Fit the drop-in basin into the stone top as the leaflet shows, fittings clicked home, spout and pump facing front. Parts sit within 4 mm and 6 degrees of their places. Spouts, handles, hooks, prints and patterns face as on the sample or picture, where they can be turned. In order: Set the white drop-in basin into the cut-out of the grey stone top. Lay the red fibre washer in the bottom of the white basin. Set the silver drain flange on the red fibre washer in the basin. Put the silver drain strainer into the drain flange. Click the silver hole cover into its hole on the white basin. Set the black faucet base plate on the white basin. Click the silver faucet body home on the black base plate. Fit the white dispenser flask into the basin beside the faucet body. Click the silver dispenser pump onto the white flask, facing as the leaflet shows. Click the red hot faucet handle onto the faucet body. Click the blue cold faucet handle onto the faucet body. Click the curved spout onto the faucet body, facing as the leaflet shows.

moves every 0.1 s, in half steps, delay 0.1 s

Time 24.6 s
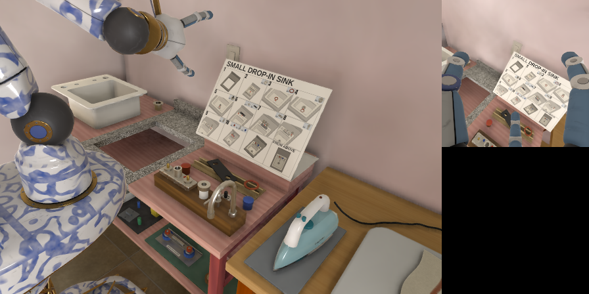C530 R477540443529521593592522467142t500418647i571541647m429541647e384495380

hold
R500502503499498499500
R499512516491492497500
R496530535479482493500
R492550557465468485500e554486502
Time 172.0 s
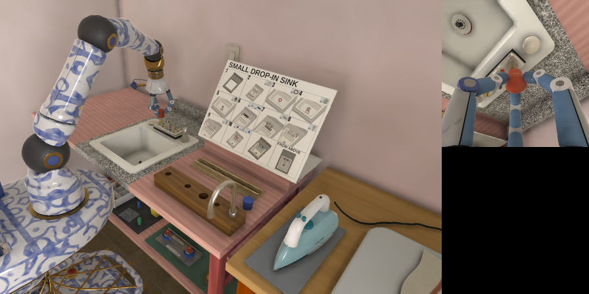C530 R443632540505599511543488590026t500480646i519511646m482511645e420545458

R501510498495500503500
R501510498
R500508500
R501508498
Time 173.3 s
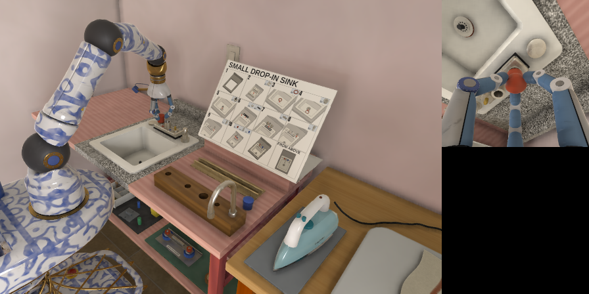C530 R443638539502600506543493590026t500480646i519511646m482510645e422548461

R500516500
R500520500
R500524500
R500528500i473485484m526486484
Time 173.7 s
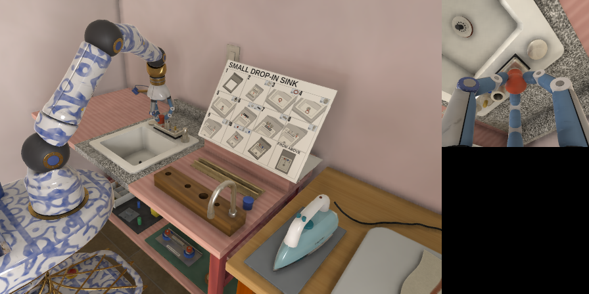C530 R443639539502600507543493590026t500479646i519511645m482510645e422548462

R500530500
hold
hold
R502512501
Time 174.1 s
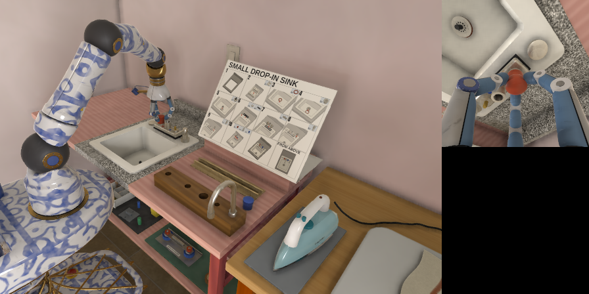C530 R442639539503600507543492590026t500480645i519512645m482511644e422548462

R502500501t500516493i479487489m520488490
R502498501t500506498i492495497m507496497
Rt500500499i499500500m500501500
Rt500500499i500501499m500501499
Rt500499499i501501499m499501499
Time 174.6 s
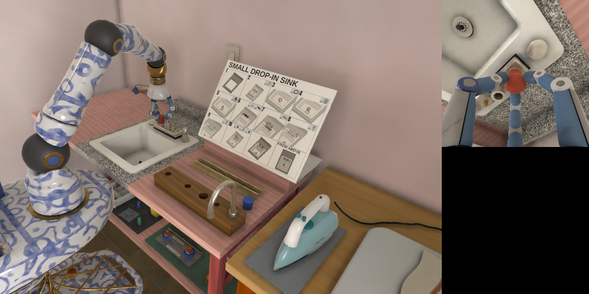C530 R443639539502600507543493590029t500478646i520512646m481511645e422548461

R500500500t500499500i501501500m499501500
Rt500495500i504503500m495503500
Rt500492501i507504501m493504501
Ri505503501
hold
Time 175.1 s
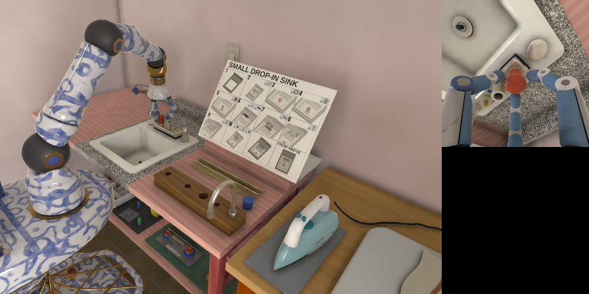C530 R443639539502600506543493590042t500471646i525515646m475515645e422548461

Rm498501501
Rt500499500i501500500
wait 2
R501476498500502500500t500501500i499499500m501499500
R504452493500504500500t500505499i493496498m507496498
R519444469504508498500t500501500i499499500m501499500
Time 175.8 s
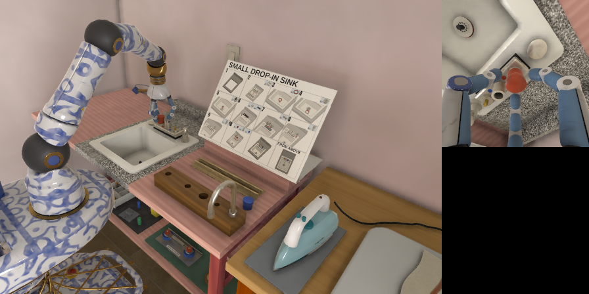C530 R443638539502600506543493590047t500468646i527516646m472516646e421547461

R538452443505516497500t500505499i493496498m507496498
R552464424510522495500t500499501i502501501m498501501
R559476416511524493500
R560482412512528492500
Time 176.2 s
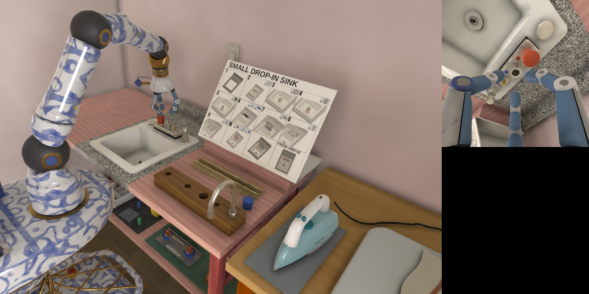C530 R450627529505599511552488584037t500473646i522513645m478513645e417540450

R560488412512532489500t500499500
R560492412512532489500
R559494413511532491500
R557494418511534493500
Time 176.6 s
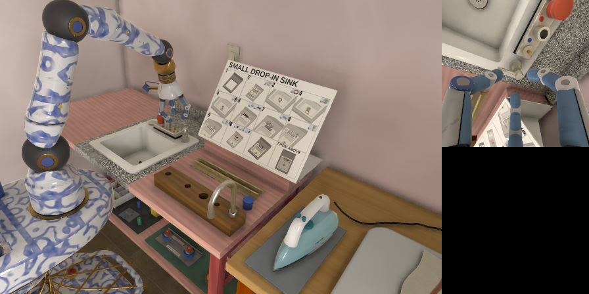C530 R462624512514597517566477571043t500470647i525515646m474515646e408534438

R556496419508536494500
R557498418507536495500
R556498419505536497500
R556500419504536498500
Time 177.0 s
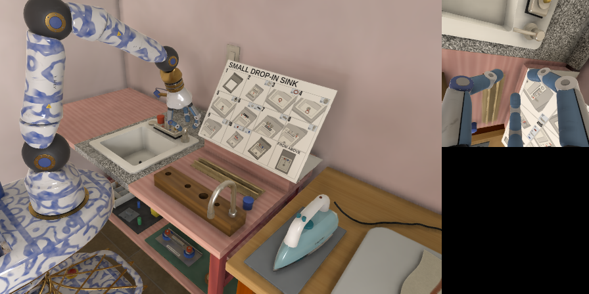C530 R475623494524595520581469550043t500470647i525515646m474515646e403532432

R558500420503536500500
R558500420502538504500
R558500420500538506500
R560502420500536506500
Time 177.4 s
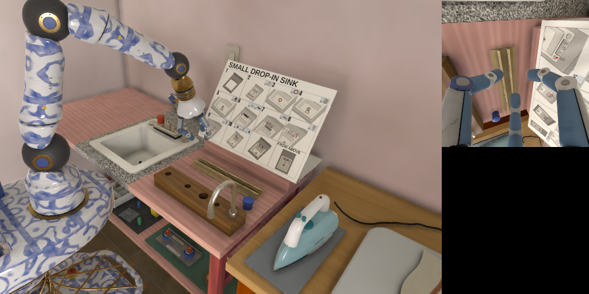C530 R489623475529595515592468522043t500470647i525515646m474515646e405532429

R559504419499534507500
R560506417498536509500
R563506417497536510500
R564510416498534511500e561522487
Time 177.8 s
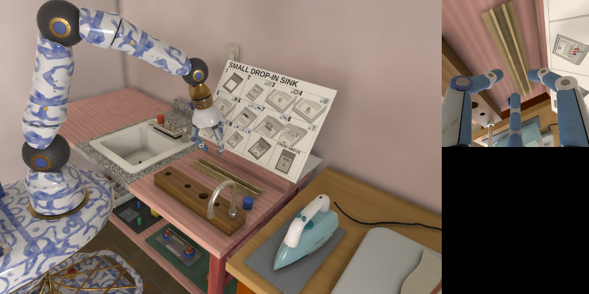C530 R502624457526596508597474497043t500470647i525515646m474515646e413534429

R563514414500532513500
R564518413500530513500
R563524417499528510500
R558532423499524507500
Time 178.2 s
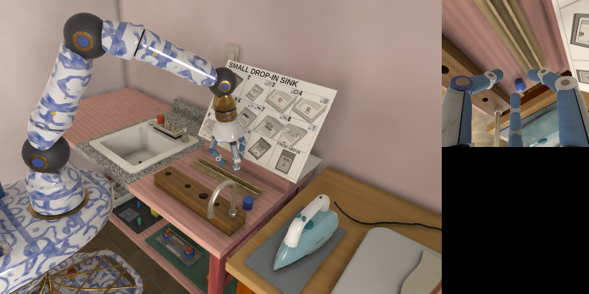C530 R515627438517598502595484474043t500470647i525515646m474515646e428540426

R549540437500520506500
R534548460499514504500
R517548480499508502500
R505528494
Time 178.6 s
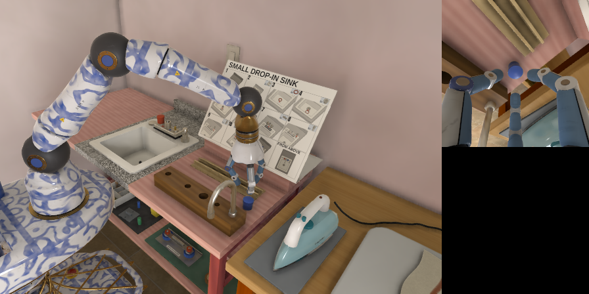C530 R526635425512599500591489459043t500470647i525515646m474515646e440549423

hold
hold
hold
R500518500
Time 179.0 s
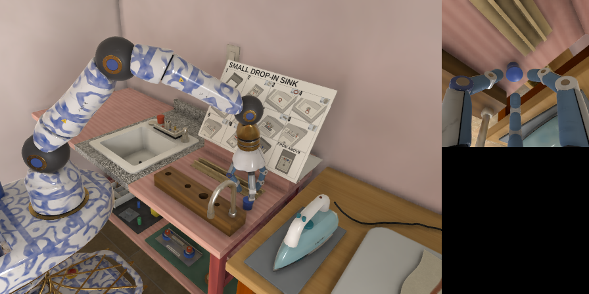C530 R526639424512599500590489458043t500470647i525515646m474515646e442550423

R503536500
R503540500
R500534500
R500520500
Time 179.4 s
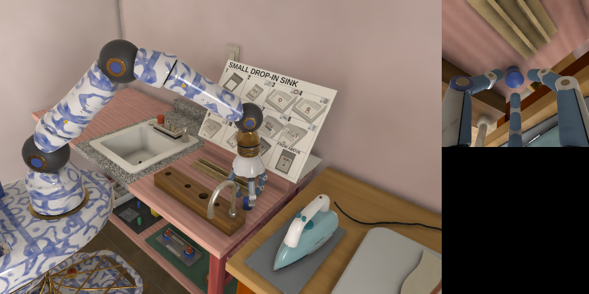C530 R527644424512599500590489458043t500470647i525515646m474515646e444552423

hold
hold
Rt500503500i498499500m502499500
Rt500505500i496498500m504498500
Rt500505500
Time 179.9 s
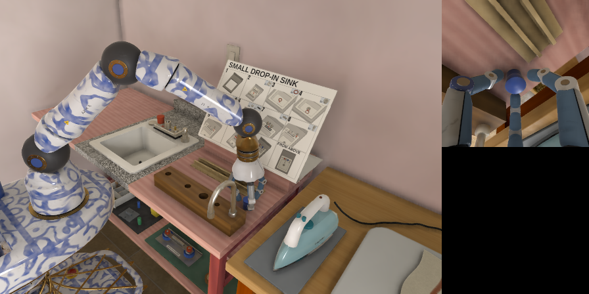C530 R527647424512599500590489458042t500471647i525515646m475515646e445552423

Rt500505500i496498500m504498500
Rt500505500i496498500m504498500
Rt500505500i496498500m504498500
Rt500500499i496497500m500499500
